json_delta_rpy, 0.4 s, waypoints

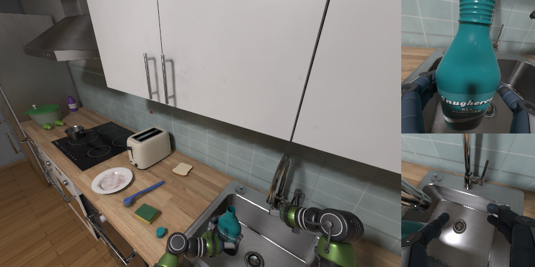R 535 -378 1087, 60 -26 -75, -38 -93 2, 68, tips 0 -43 146, 12 42 146, -12 42 146. L 594 -186 961, 61 -75 -24, -77 -63 0, 92, tips 0 54 145, 12 -54 147, -12 -55 146. Camera 124 -13 1667, 88 -10 -47, -12 -99 0

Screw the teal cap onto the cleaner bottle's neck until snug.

{"right": {"position": {"x": -0.7, "y": 119.3, "z": 12.4}, "rotation": {"roll": 3.1, "pitch": 4.2, "yaw": 10.6}, "thumb": {"thumb_x": 0.0, "thumb_y": 0.5, "thumb_z": -0.3}, "index": {"index_x": 0.0, "index_y": 0.6, "index_z": -0.1}, "middle": {"middle_x": 0.0, "middle_y": -0.3, "middle_z": 0.2}}, "left": {"position": {"x": 2.0, "y": 8.9, "z": -2.1}, "rotation": {"roll": 0.3, "pitch": 0.0, "yaw": -1.1}, "grip": 0.61, "thumb": {"thumb_x": 0.0, "thumb_y": -26.4, "thumb_z": -1.2}, "index": {"index_x": 0.0, "index_y": 20.4, "index_z": 0.3}, "middle": {"middle_x": 0.0, "middle_y": 22.9, "middle_z": -0.2}}}
